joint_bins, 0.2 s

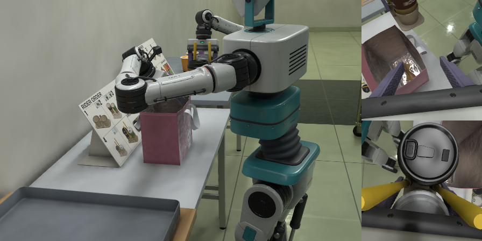R joints 76 49 -56 110 -77 103 -44, 401 -169 301, -9 29 -95, 96 28 -1, 91. L joints 82 58 -77 115 -61 66 -47, 387 84 291, -10 -68 -73, -99 15 -1, 90. Torso joints 395. Base. Camera -485 1319 775, 52 -77 -36, -84 -54 -5

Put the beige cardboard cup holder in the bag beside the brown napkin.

140 100 116 109 123 126 133 169 128 164 124 153 113 131 139 179 128 128 128 128
